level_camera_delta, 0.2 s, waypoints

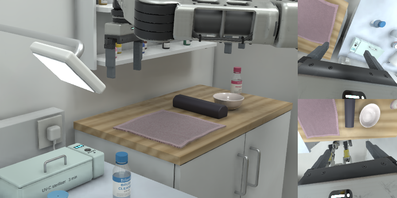R 271 211 1382, 0 100 0, 51 0 86, 110. L -57 236 1134, 0 100 0, -51 0 -86, 110. Base. Camera 1274, 1 27 96, 100 -2 0

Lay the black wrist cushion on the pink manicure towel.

R497509505500501500494 L509506500501491499491 B500500500
